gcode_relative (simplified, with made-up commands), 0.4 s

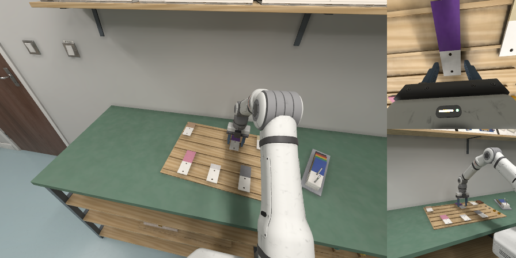R 694 66 38, 0 0 -100, -11 -99 0, 62. Base. Camera 7 166 698, 75 15 -65, 19 -98 0

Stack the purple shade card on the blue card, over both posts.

G91 G1 X-0.2 Y-0.5 Z-7.0 A0.0 B0.0 C0.0 S57.8
